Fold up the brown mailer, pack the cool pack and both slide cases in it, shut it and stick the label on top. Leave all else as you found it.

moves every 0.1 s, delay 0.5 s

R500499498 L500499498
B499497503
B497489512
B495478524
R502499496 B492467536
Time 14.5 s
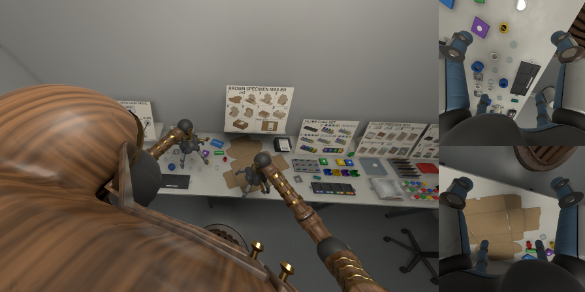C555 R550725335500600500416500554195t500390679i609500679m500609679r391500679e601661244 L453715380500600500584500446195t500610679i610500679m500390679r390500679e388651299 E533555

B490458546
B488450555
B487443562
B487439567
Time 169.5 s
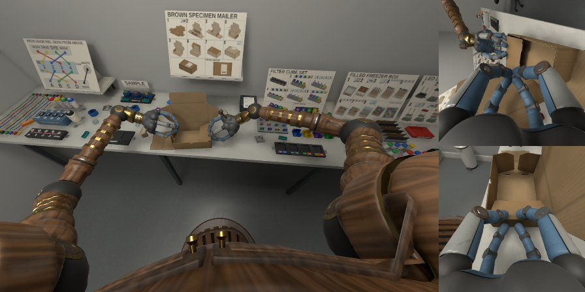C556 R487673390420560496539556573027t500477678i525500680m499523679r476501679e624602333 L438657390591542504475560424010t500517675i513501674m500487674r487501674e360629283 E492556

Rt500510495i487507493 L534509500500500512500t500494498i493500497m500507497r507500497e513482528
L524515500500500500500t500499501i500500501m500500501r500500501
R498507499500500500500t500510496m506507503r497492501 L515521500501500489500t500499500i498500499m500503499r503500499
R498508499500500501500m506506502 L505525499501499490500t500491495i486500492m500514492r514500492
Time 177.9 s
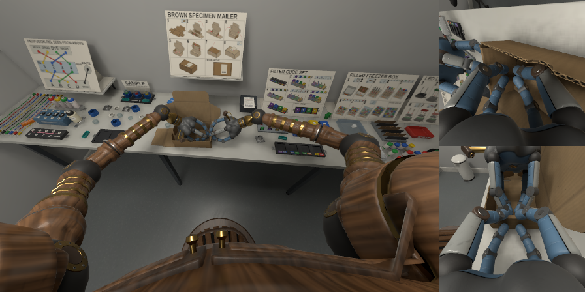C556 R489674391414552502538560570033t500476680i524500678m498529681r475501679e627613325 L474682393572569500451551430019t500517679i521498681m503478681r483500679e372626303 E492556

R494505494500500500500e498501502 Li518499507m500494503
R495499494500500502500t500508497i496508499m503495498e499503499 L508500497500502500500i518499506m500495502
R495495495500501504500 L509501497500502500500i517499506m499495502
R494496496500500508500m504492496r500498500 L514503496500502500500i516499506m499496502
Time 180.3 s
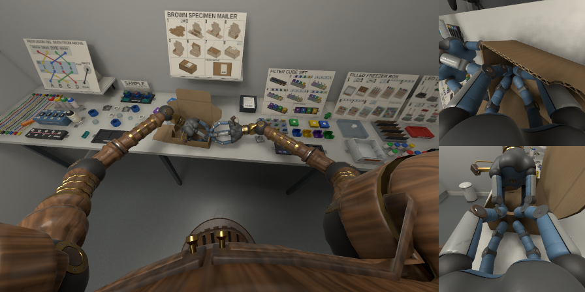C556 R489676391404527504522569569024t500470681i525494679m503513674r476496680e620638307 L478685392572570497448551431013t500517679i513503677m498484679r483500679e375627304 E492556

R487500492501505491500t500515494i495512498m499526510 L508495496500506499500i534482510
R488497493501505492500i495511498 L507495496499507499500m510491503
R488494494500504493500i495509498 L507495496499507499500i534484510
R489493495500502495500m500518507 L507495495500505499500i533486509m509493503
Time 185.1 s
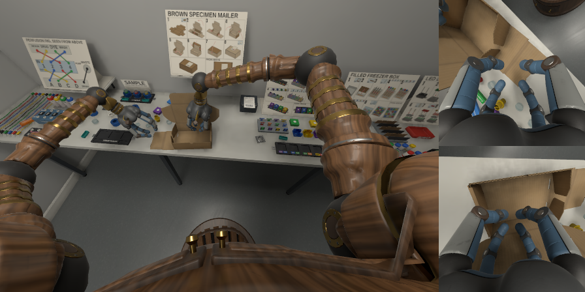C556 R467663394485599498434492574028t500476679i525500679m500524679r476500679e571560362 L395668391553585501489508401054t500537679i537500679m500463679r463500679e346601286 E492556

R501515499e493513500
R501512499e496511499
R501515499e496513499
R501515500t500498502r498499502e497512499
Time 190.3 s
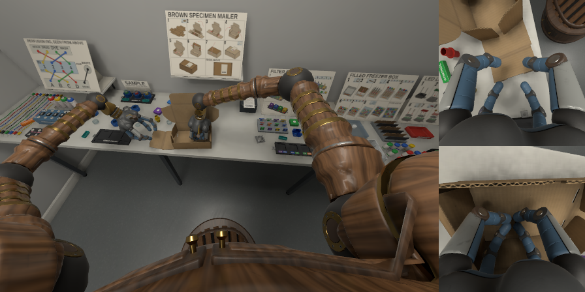C556 R465688395487599499429491569013t500485672i518499675m501518675r486499672e564574363 L391673390552586502538479410071t500546679i545500679m500455679r455500679e345601286 E492556

L508512500
L513504500499499500500
L515493500
L515483500
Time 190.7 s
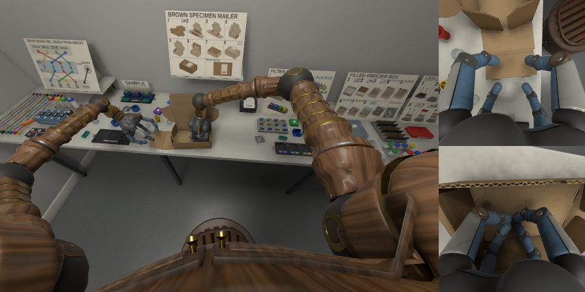C556 R465687395487599499429491569013t500485672i518499675m501518675r486499672e564574363 L392678389551586502557468425083t500552679i551500679m500449679r449500679e345601286 E492556

Rr491501505 L516481501
L519486501e500492506
L520498501
L518511500
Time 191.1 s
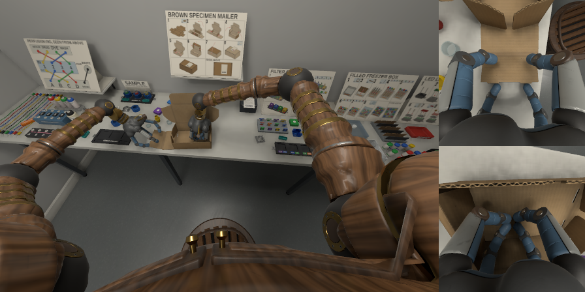C556 R465688395487599499429491569013t500485672i518499675m501518675r486499672e564574363 L395682389550586501563464431089t500555679i555500679m500446679r445500679e346603286 E492556

L513515500
hold
L501501500r501500500
hold
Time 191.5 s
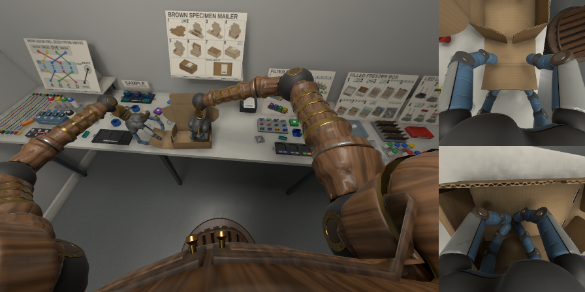C556 R465687396487599499429491569013t500485672i518499675m500518675r486499672e564574363 L402676390550587502564465431090t500555679i555500679m500445679r445500679e345600287 E492556

hold
hold
hold
L501500500
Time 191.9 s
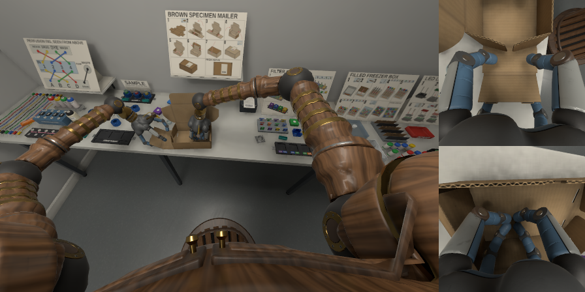C556 R465687395487599499429491569013t500485672i518499675m500518675r486499672e564574363 L407679390550586501563464431090t500555679i555500679m500445679r445500679e347602289 E492556

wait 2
L509505500
L517508501
L521506501
L521501501500500502500
L518496500500500508500m501500500r500501500e502486512
L515492500500500515500e502472520
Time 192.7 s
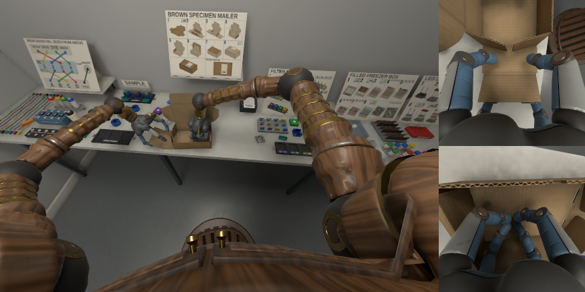C556 R465687395487599499429491569013t500485672i518499675m500518675r486499672e564574363 L407680390550586502563464431090t500555679i555500679m500445679r445500679e347603289 E492556

L515489500500500518500e505466526
L517487500499500518500t500503500i503500500m501499500r499501500e509469527
L518484501499500511500i503501500m502499500r498502500e510478523
L518482501t500504500i504501500m502498500
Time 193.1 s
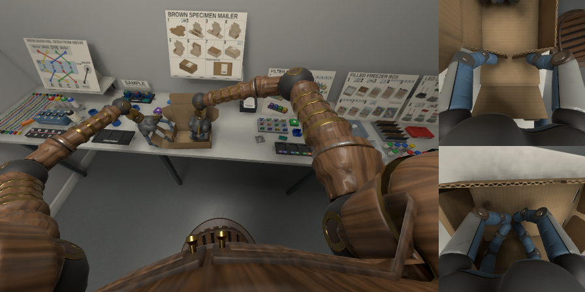C556 R465687395487599499429491569013t500485672i518499675m500518675r486499672e564574363 L415682390548588501564466432090t500555679i554500679m499445679r445499679e349604291 E492556

L514484500500500493500t500507500i507501500m502495499r495502500
L510486500500501485500t500506500m501496499r497501500
L506489500501500481500t500510500i510500500m501492499r492501500
L504490500501500480500t500503500i504500500m501495500r495501500
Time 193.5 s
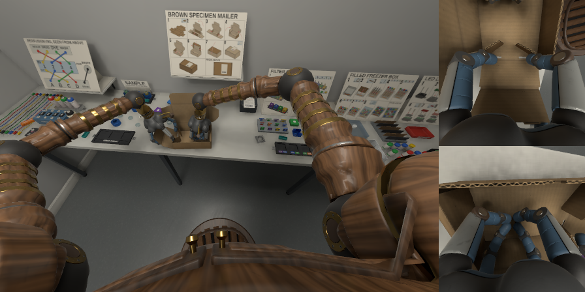C556 R465687395487599499429491569013t500485672i518499675m500518675r486499672e564574363 L420677390526597501571482432092t500555679i555499679m499444679r444499679e350592300 E492556

L502491500501500481500t500504500i505500500m501492500r491501499e499526484
L501492500500500481500t500502500m501493500r493501499e501524486
L500492500500500481500t500504500i505500500m501492500r492502499
L500493500501500481500
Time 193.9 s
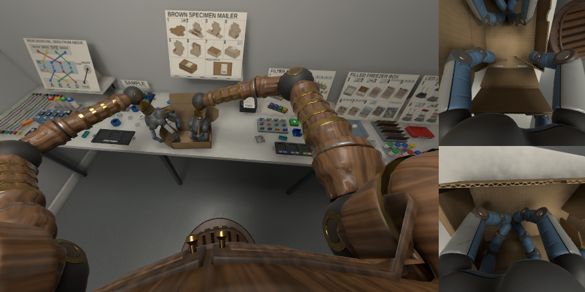C556 R465687395487599499429491569013t500485672i518499675m500518675r486499672e563574363 L426671390538593501568473432103t500562679i561500679m500439678r439500679e350592299 E492556

L499494500501500481500t500505500i505500500m501494500r494501500
L500495500500500481500
L500496500500500481500t500504500i503500500m501497500
L500498500501500481500i503500500m501498500e514524497
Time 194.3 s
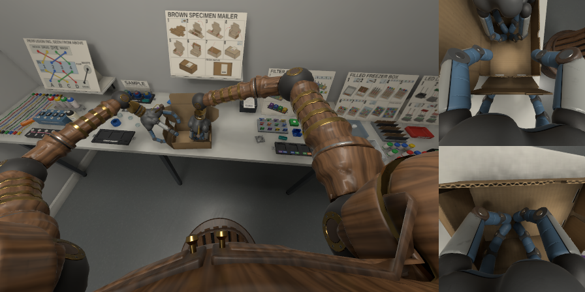C556 R465687395487599499429491569013t500485672i518499675m500518675r486499672e564574363 L427666390563578502557455431118t500567679i567500679m500429678r429500678e349603291 E492556

L498499499501500481500m501500500
L496499499500500481500t500501500r501501501
L495500500500500481500t500501500r502501501
L496501500500500482500t500497500i497500500m500503500r503501500
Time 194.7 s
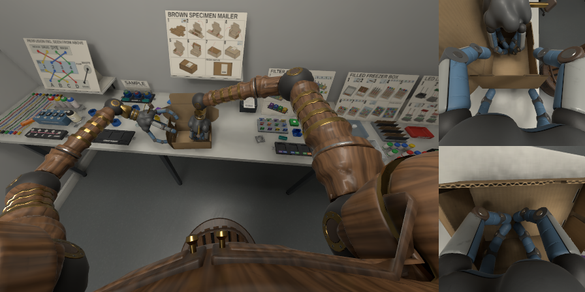C556 R465687395487599499429491569013t500485672i518499675m500518675r486499672e564574363 L427663391582557503543442431130t500572679i572500679m500423678r422500678e352616286 E492556

L497501500500500485500t500495500i495500500m499505500r506500500
L499501499500500489500t500493500i493500500m499508500r512500500
L501502499m500512500r513500500
L502503499500500500500t500494500i493500500m500512500r512500500
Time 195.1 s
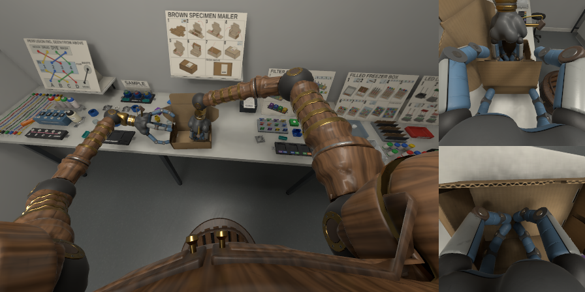C556 R465688395487599499429491569013t500485672i518499675m500518675r486499672e564574363 L425661391595531504525433430133t500574679i574500679m501421678r421500679e358626284 E492556

L503504499500500502500t500490500i489500500m500512500r512500500
L503506499500500503500t500488500i488500500m500512500r512500500
L502506499500500503500t500488500i488500500m500511500r512499500e497497501
L503506499500499503500t500489500i488500500m500511500r512499500
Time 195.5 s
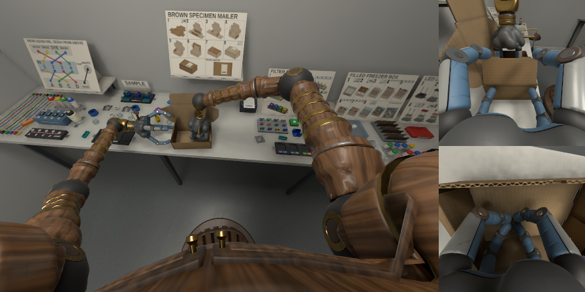C556 R465688395487599499429491569013t500485672i518499675m500518675r486499672e564574363 L424661390599512504511430429121t500568679i569500679m500428678r427500679e365633286 E492556

L503506498499499504500t500489500i488500500m499511500r512499500
L503505498499500506500t500494500i489500500m499511500r512499500
L503505499500500507500t500492500i489500500m500511500r511498500
L503505499500500508500t500493500i494500500m500511500r512499500
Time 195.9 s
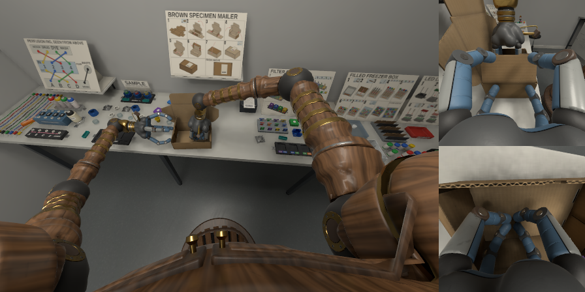C556 R465688396487599499429491569013t500485672i518499675m500518675r486499672e564574363 L424663390599515503513431429095t500556679i557500679m501442678r440501679e365633286 E492556

L502505498500500508500t500489500i491500500m500511500r511499500
L502506497500500508500t500488500i493500500m499511500r512500500
L503505497500500508500t500488500i489500500m499512500r512500500
L503503498500500508500t500489500i487500500m500512500r512500500
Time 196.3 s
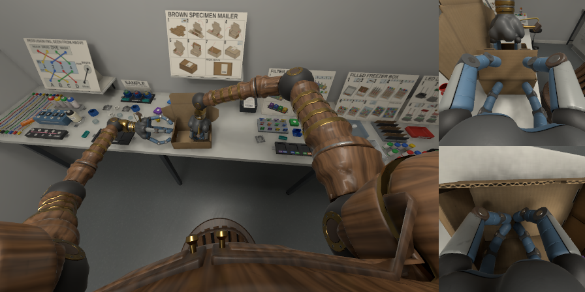C556 R465687396487599499429491569013t500485672i518499675m500518675r486499672e564574363 L424666389598522503518431430070t500545679i543500679m500455679r453501679e363631285 E492556

L503503498499500508500t500494500i494500500m500505500r506499500
L504502498499500509500i494499500m500505500r506499500e492489501
L505501499500500512500t500490495i484499492m500514493r514499493e489483502
L507500498500500516500t500501500i496499499m500501500r503500500
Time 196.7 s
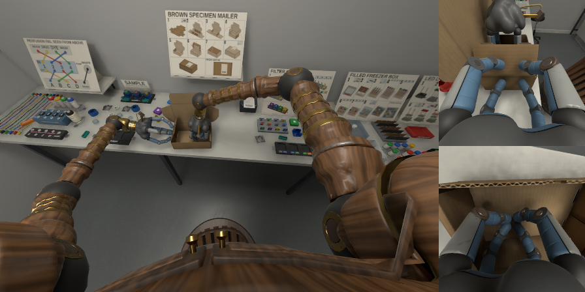C556 R465687395487599499429491569013t500485672i518499675m500518675r486499672e564574363 L424668388594533504526434430044t500531679i534500679m500467679r467501679e360630283 E492556

L508500498499500518500t500503501
L507501499499500517500t500506503i504499502r495501503
L507504499499500510500t500505503i504499503r496501502
L505508499t500505502i505498502r496500501
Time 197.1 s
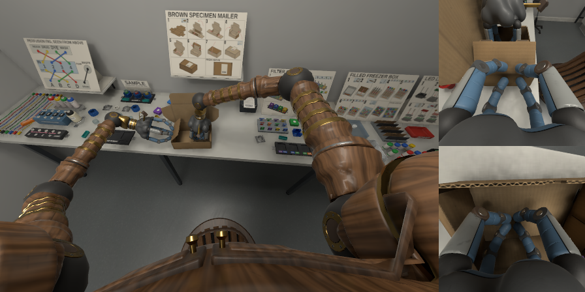C556 R465687396487599499429491569013t500485672i518499675m500518675r486499672e564574363 L424669388589545504535437430027t500523679i527501680m500476679r475500679e357626282 E492556

L503515499500501497500i505498503
L502519499500501494500t500501500i505497503r497501501
L502515499499500495500t500498499i504495502r500501500
Li501494501
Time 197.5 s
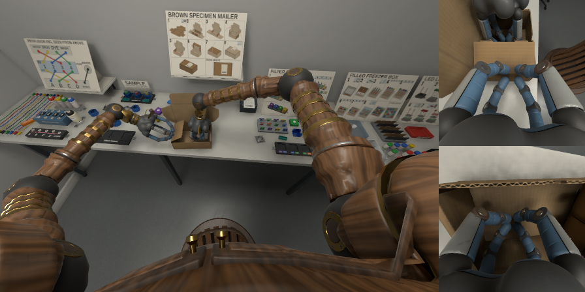C556 R465688396487599499428491569013t500485672i518499675m500518675r486499672e564574363 L425669388576564504548446431025t500521678i520501677m500477679r478500679e351617283 E492556

Lt500495498i499493500r501500500
Lt500494498i498493499
Lt500493498i497493499
Lt500492497i496492498
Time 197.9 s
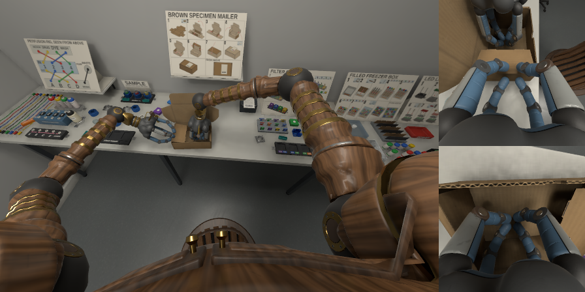C556 R465688396487599499429491569013t500485672i518499675m500518675r486499672e564575364 L425673388580560504545444431031t500528680i526504680m500477678r475500679e353620283 E492556

Lm500498501r501501500
Lt500492496i495492497
R501512498i502501502m500501502r493501504 Lt500491496i494492497r502501500
R501502498499500501500t500496503i495501498m500494498r500501501 Lt500491496m501499501
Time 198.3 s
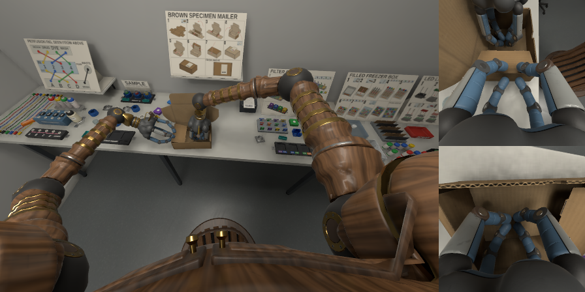C556 R465688396487599499429491569013t500485672i518499675m500518675r486499672e563575364 L425673387580559503545443431031t500528680i528502681m500477678r475500679e353621283 E492556

R501488497499500502500t500502500i486501493m500485493r508501496e507494500 Lt500490496i493492497
R500471497500499508500t500511494i475500484m500475484r520501487e522489499 Li492492496e501500503
R498458497500499515500t500512494i481500488m500481488r518500489e538490496 L504506499t500489495i492492496
R496459495499499518500t500511494i482501488m500482488r517501489e540498494 Li491492496
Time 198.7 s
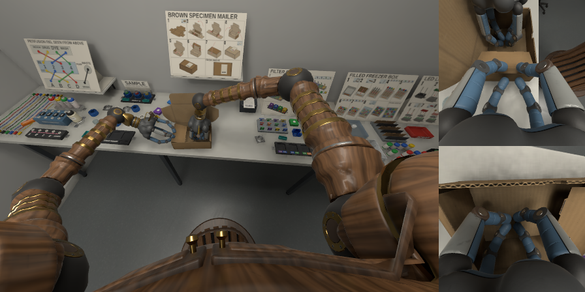C556 R465688396487599499429491569013t500485672i518499675m500518675r486499672e563575364 L425673387580560503545443431031t500527680i528501680m500476679r476499679e353621283 E492556

R491464494499499518500t500492507i510501508m500510508r490502508 Lt500488494r502502500
R480471493499499518500t500493507r491502508
R469477492499500519500t500496505i507501506m500507506r494501506 Li490493495
R465484492499500519500t500501500i499501500m500499500r500500501e508527495 Lr502503500
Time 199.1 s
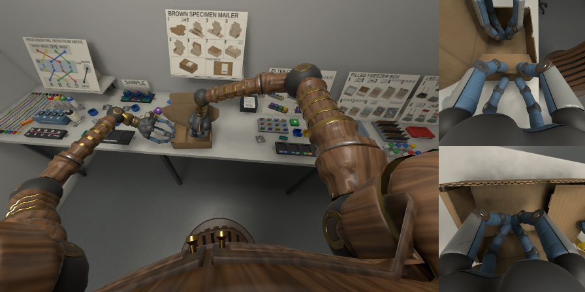C556 R465679394479598499429486569003t500487672i509499671m500509671r490498671e569571362 L426673386580560503545443431030t500527680i527501680m499477678r476499679e353620282 E492556

R468492494499500519500t500507496i489501495m500489495r510500495e506532494 Lt500488494i489493495m502500501r502504500
R477505496499500519500t500501500i499500500m500499500r501500500
R486518498500500518500t500503499i496500498m500496498r504500498 Li488494495
R494525500500500512500t500506497i492500495m500491495r509500495 L503508500500500499500t500488494
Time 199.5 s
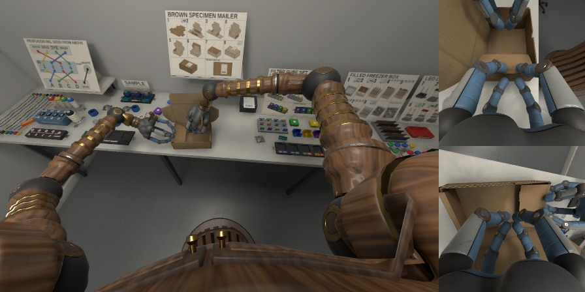C556 R456665392454589497434468568016t500481678i517499678m500516678r483500678e583572360 L425673387580560503545443431030t500525679i527500680m499476679r476499679e352620282 E492556

R498526500t500499502i504500502m500504502r497500502 L503508500500500497500i488494494
R498525499t500499501i501500501m500500501r499500501e493518496 L502509500500500496500t500487494i487494494m503499501r502504499
R495525498t500497502i505500503m500505503r495501503e490514498 L502509500500500496500
R492523500e487514498 L503509500500500496500
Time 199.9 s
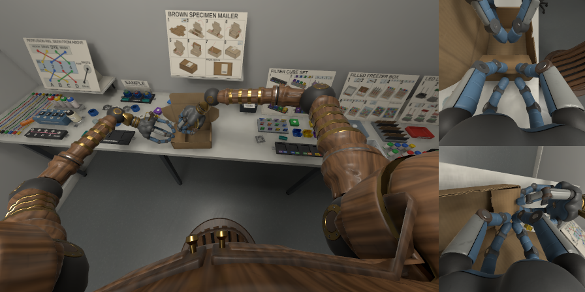C556 R444663389432573496445453569009t500484677i513500677m500513677r486500677e587586358 L425673387580560503545443431029t500525679i526500680m499476679r476499679e353620282 E492556

R491522499m500503501e486514498 L503509500500500497500i487493494
R494514499 L503509500500500498500i487493493
Lt500486493
R499501500m500503501 Li486493493m504497502
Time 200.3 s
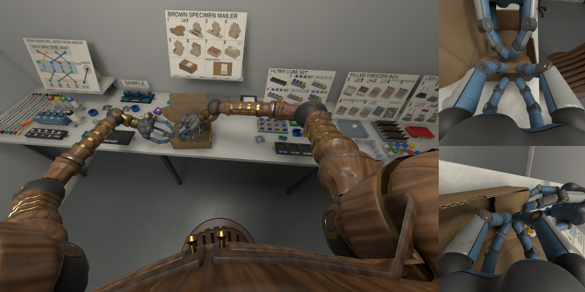C556 R441673389427568496448449568009t500485678i514500677m500513678r486499677e587600353 L425673387583556503542442430028t500525679i525500680m499477679r476500679e353621282 E492556

Ri502500501 Lt500485493
Rm500504501 Li486492493
Ri502501501m500504502 Lr503503500
L504507499
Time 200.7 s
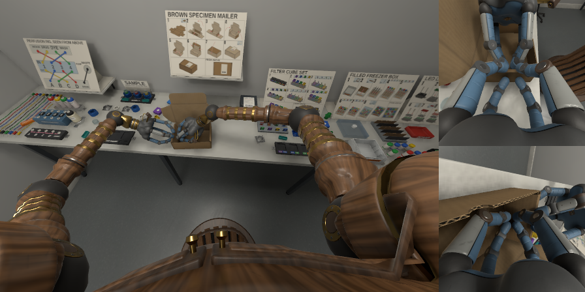C556 R438681389427568496448449569012t500484679i516500678m500515678r483500679e582605353 L424674387585552503539440430028t500525680i525501680m499477678r476500679e355623282 E492556

R499502499i503501501 L504501499500500499500t500485492m505496502
R496503499 L505494500500500496500t500485492i485492492
R492505499i503500502m499504502 L506495500500500492500
R487506498 L508500499501500487500t500494497i490495495
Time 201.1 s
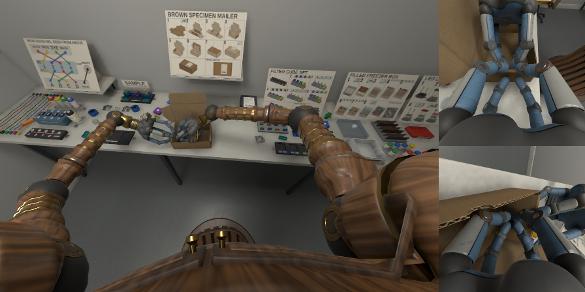C556 R438681390427568496448449569013t500483679i516500678m500516678r483500679e582605353 L424674387585552503539440430028t500525680i525501679m499477679r476500679e355623282 E492556

R487506496m501508504 L509502498501500485500t500499500i491497495m507502499r504505498
R487506495i511503507m503512507 L511503499500501487500t500510505i495497497m508503499
R489506496i514504508m504515508 L512502499500501492500t500512506i497498498m509504499r502506499
Ri517505510m506517510 L513502499t500510505i502500501m510503500
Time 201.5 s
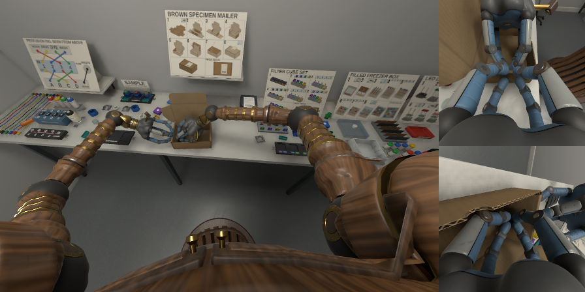C556 R437682389427568496448449569011t500483679i514500677m499514677r483500679e582605352 L424672387587550503538439431022t500514674i520497678m498472680r475499680e355624281 E492556

Ri518506510m506518510 L513507498500501499500i504500501r498505501
Ri519506509m507517509 L512513498500502501500i505500503m509501501r497503502e505500508
R495499496i518506508m507517508 L511517498500502502500i505499503m507499501r496500502
Ri519506507m507517507 L511518498499502502500i505498505m505497502r496497502
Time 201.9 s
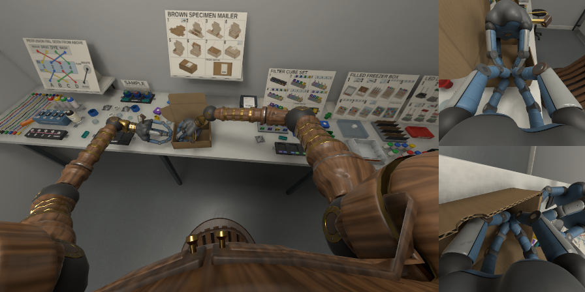C556 R435683390427568496448449569006t500483679i507497674m496509674r482500679e579606353 L424672387594535504528434430022t500516675i515496674m497474679r479499677e360630281 E492556

Ri519505507m507517507 L512517496i505495506m503496502r498496501
R494498497i520505507m507518507 L513516495498502503500t500496498i505493506m497497501
Ri520505507m507518507 L513515495t500494497i506492507m498498500r500498500
Ri521505508m507519507 Lt500493497m494500500
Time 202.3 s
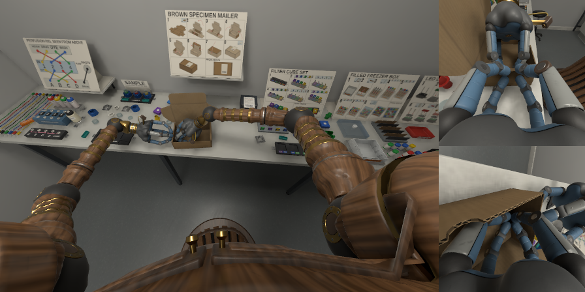C556 R435684390427568496448449569011t500483679i512499677m498513678r483500679e578607353 L424673387594534505528434430025t500524679i519502674m504480678r479505678e360630281 E492556

Lt500491496i507491508m495500500
R496496497i521505508m507520507 L514513495499503509500i508490508
R500494497i522505508 L513512495499503515500t500489495i509489509
R502492497e502496501 L513511495499503518500t500488494i510488508
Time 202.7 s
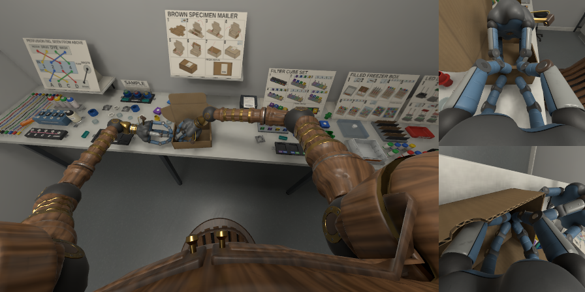C556 R435684390427569496448449569011t500483679i514500678m499514678r483500679e578607353 L423674388594534506528434430033t500529681i520507675m506476679r476501679e361631281 E492556

R503492498 L513512495498504518500t500486494i512487509
Rm507516505 L512514496498504513500t500486493i512486507
R498496499i511505504m506513504 L511516496499503508500t500485493i513485508
Ri509504503m506510503 L511517496t500484493i513484508
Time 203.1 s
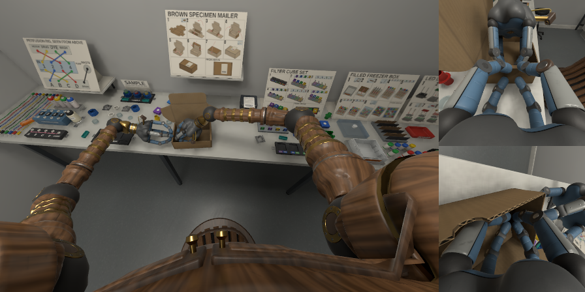C556 R436684390427569496448449569014t500483679i516500679m500517679r483500679e579607353 L423674388592538506532435431034t500530681i520507676m501476679r476500679e360630281 E492556

Ri507504503m505509503 Lt500484492i514484508
R497497499t500498500i508504502m505510502r498500500 L511516496t500485492i517483508m500498500r498500500
R507497499500502499500i506503501m505509502 L510506497498505504500t500488492i521482508m500496500r496500500
R519494499500503497500t500498500m505508502 L508495498498506504500t500486491i520481508m500499500r498500500e500485517
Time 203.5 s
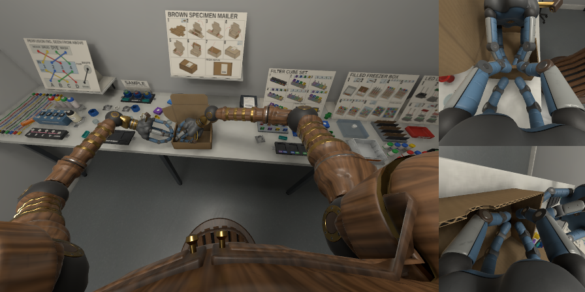C556 R438683390427569496448449569019t500483679i524501682m501522681r483500679e581606353 L423673388585552506541441431033t500529681i520506677m500476679r476500679e355624281 E492556

R529480500500502494500t500498500i499500499m504508502r498500500 L505487500500508505500t500494494i525482506m500495500r494500500
R535465501501500492500t500497500i493497497m499500499r497500500e522458507 L500483500503511506500t500497497i514489502m500499500r498500500
R537461499503495492500t500497500i493497496m496494497e523461504 L495482498506514507500t500507500i499508496m500494500r493501500
R538466496505488494500i495497497m495493497r497500500e522474499 L492484497508515508500t500510505i488511495m500498500r498500500
